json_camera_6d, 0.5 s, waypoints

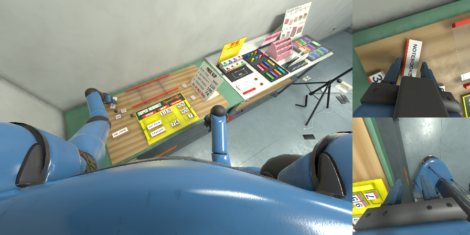R 226 68 836, 0 44 90, 49 78 -39, 47. L -527 -122 959, 0 11 99, 100 -2 0, 54. Base. Camera 1667, 0 -44 -90
{"right": {"position": [0.226, 0.068, 0.836], "rotation": [0.874, -0.435, 0.215, 0.485, 0.784, -0.387], "gripper": 0.047}, "left": {"position": [-0.527, -0.122, 0.959], "rotation": [-0.018, -0.993, 0.114, 1.000, -0.017, 0.004], "gripper": 0.054}, "base": [0.000, 0.000, 0.000]}

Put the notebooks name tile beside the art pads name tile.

{"right": {"position": [0.226, 0.068, 0.836], "rotation": [0.874, -0.436, 0.214, 0.486, 0.784, -0.387], "gripper": 0.047}, "left": {"position": [-0.526, -0.117, 0.968], "rotation": [-0.009, -0.993, 0.114, 1.000, -0.009, 0.002], "gripper": 0.030}, "base": [0.000, 0.000, 0.000]}
